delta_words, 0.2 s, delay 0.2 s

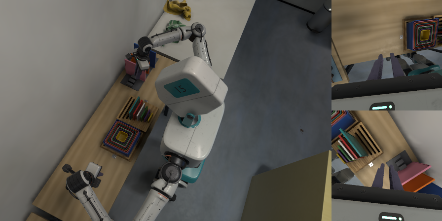R -62 1116 756, -17 98 -7, -37 0 93, 16. L -206 1084 155, 8 98 19, 38 -21 90, 24. Base. Camera 2172, 9 90 43, 99 -10 0

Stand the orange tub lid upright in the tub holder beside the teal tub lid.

R right 3 down 2 away 60 cw 16 tipleft 1 L right 0 B500500500
